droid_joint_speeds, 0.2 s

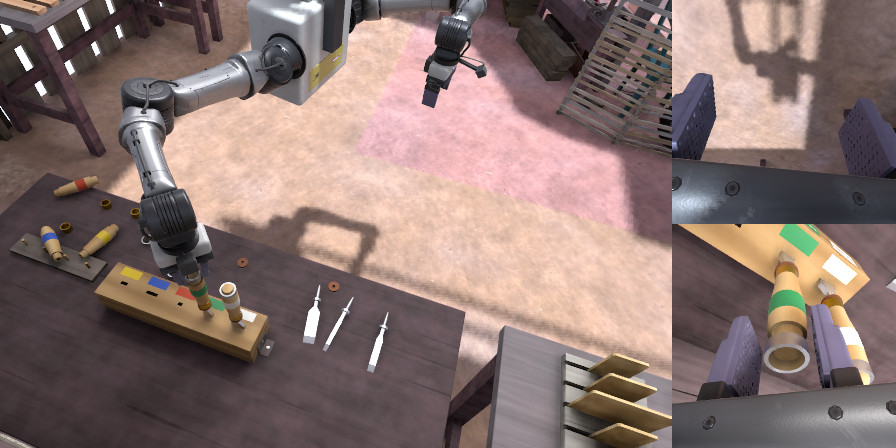R joints 41 108 -44 68 103 -93 1, 252 -802 254, 0 0 -100, 57 82 0, 40. L joints 104 18 -85 103 105 -96 86, 448 2 276, 0 0 -100, 0 -100 0, 94. Torso joints 261. Base. Camera 678 -1064 983, -26 56 -79, 87 49 6

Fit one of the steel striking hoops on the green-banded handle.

[-0.15, -0.12, 0.39, -0.21, -0.15, -0.22, -0.05, 0.58, 0.00, -0.01, 0.00, -0.01, 0.00, 0.00, 0.00, 0.00, 0.000, 0.000, 0.000, 0.00]
